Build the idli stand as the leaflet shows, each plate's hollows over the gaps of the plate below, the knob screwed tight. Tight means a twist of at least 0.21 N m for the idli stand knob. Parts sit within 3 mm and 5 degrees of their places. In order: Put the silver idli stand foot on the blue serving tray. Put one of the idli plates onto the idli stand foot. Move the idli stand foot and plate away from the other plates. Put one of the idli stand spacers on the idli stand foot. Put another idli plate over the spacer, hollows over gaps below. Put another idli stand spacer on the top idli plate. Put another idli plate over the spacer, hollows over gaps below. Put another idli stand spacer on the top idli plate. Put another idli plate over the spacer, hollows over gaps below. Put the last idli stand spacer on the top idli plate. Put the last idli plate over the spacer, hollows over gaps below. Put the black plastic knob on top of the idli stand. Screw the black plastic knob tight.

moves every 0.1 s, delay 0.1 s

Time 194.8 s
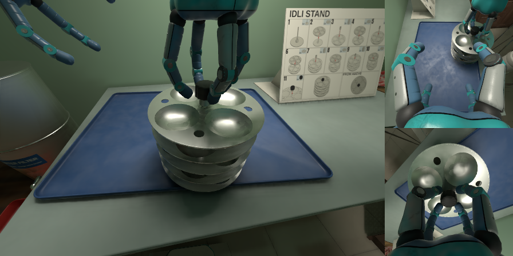C541 R507519292500600500460500592038t500474623i526500623m500526624r474500623e579472305 L460502316578562507550444434114t500564623i563500623m500436623r436500623e371461258 E494542

R500499499499444500500
R500499499499445499500
R500499499500444500500
R500498499500445500500e500495500
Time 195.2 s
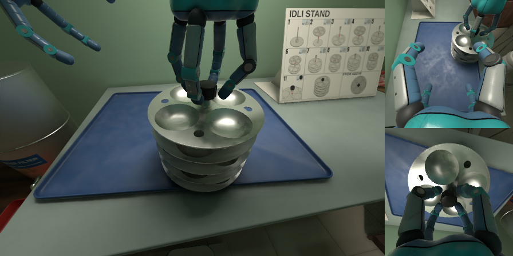C541 R507520292500600499405500533038t500474623i526500623m500526624r474500623e579471305 L460502316578562507550444434114t500564623i563500623m500436623r436500623e371461258 E494542

R501498499500445500500
R500499500500445500500
R500500499500444499500
R500499499500444499500
